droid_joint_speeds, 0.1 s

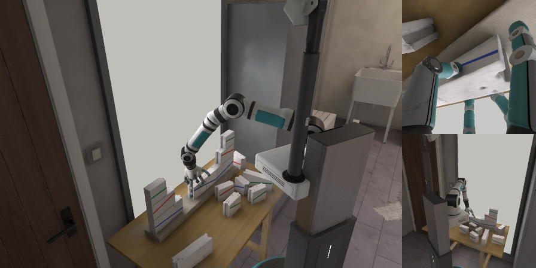R joints -44 70 76 -23 42 35, 530 363 116, 13 -25 -96, 89 46 0, 45, tips 0 -31 146, 92 -30 144, 17 25 146, -18 25 146, -89 -29 145. Torso joints 836. Base. Camera -742 904 1141, 81 -37 -45, -43 -90 -3

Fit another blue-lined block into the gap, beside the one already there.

[0.00, -0.02, 0.02, 0.00, 0.01, 0.00, 0.81, 0.000, -0.142, 0.080, 0.000, 0.000, 0.000, 0.061, 0.098, 0.050, -0.059, 0.099, 0.060, 0.000, 0.000, 0.000, 0.000, 0.000, 0.000, 0.00]
